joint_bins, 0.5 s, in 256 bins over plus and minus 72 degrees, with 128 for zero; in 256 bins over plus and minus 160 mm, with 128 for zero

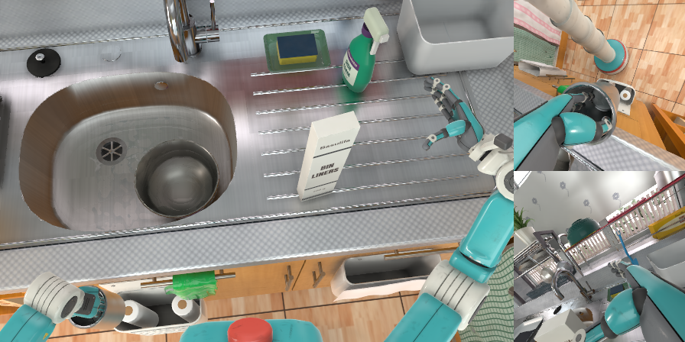R joints 64 51 5 69 95 -75 47, 419 -292 1068, 29 95 -7, 96 -30 0, 63, tips 10 -25 70, 14 87 70, 2 88 71, -8 88 69, -21 83 54. L joints 75 93 -81 126 -97 78 104, 242 306 792, 26 57 -78, 22 75 62, 46, tips 14 -32 78, 15 -82 76, 4 -94 74, -9 -86 74, -14 -25 36. Torso joints 409. Camera 102 -11 1676, 38 -4 -92, -11 -99 0

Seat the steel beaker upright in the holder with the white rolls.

128 128 128 128 128 128 128 255 128 128 128 128 128 128 128 128 128 128 128 128 128 128 128 125 127 126 129 124 124 126 255 128 128 128 128 128 128 128 128 128 128 128 128 128 128 128 128
